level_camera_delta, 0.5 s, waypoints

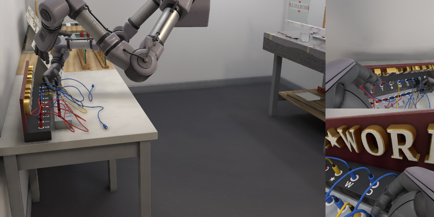R -513 583 1908, 45 72 -53, -86 21 -46, 2, tips 14 34 125, 21 58 126, 5 44 70, -11 40 62, -27 38 56. L -386 280 1480, 25 46 85, 83 -55 5, 96, tips 15 12 123, 26 -105 124, 5 -106 125, -16 -106 122, -40 -102 103. Base. Camera 648, 0 34 94, 100 0 0

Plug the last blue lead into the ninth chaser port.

R502485497504500499503t501499500i500503500m500500503r500500505l500500503 L500500500m500500500
